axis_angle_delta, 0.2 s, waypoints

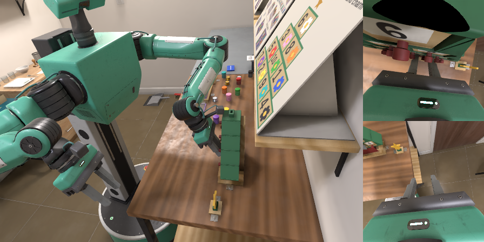R 413 -421 247, 50 9 -86, 18 -98 0, 40. L 581 -62 104, 48 9 -87, 19 -98 0, 26. Base. Camera 781 -629 697, -41 69 -59, 90 41 -14

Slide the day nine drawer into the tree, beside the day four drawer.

right position: 0.0 0.0 0.0; rotation: -0.96 0.26 -0.11 0.1
left position: 0.3 0.1 0.0; rotation: -0.14 -0.98 0.16 0.1
base: 0.0 0.0 0.0
